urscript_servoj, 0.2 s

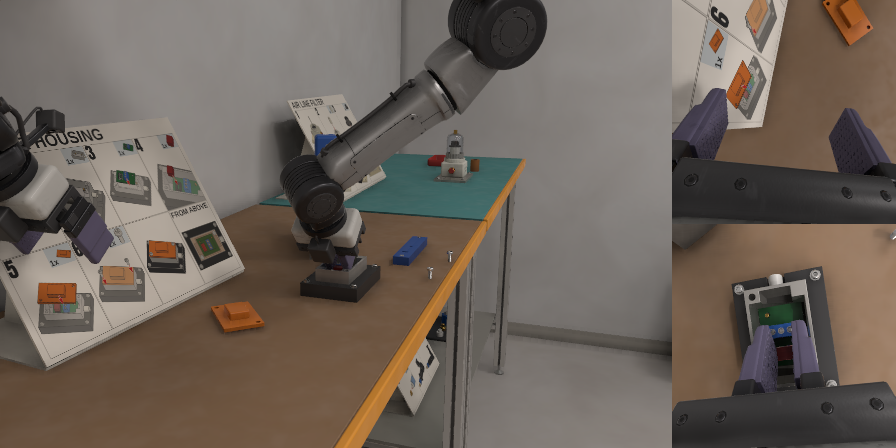R joints 19 36 -93 88 -16 -75 -50, 296 -256 52, 54 -36 -76, -55 -84 0, 17. L joints -56 -4 -7 118 -155 33 -54, 105 116 157, 51 -35 -79, -57 -82 0, 94. Torso joints 747. Base. Camera -659 -42 347, 95 -21 -24, -21 -98 -1
servoj([0.3402, 0.6328, -1.6282, 1.5397, -0.2819, -1.3090, -0.8759]) # right
rq_move(209) # right
servoj([-0.9852, -0.0665, -0.1252, 2.0588, -2.7076, 0.5698, -0.9392]) # left
rq_move(0) # left
set_torso([0.747])
set_base([0.000, 0.000, 0.0000])

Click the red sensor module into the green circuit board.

servoj([0.3370, 0.6228, -1.6283, 1.5172, -0.2845, -1.2968, -0.8703]) # right
rq_move(234) # right
servoj([-0.9863, -0.0653, -0.1244, 2.0604, -2.7071, 0.5703, -0.9389]) # left
set_base([0.000, 0.000, 0.0001])
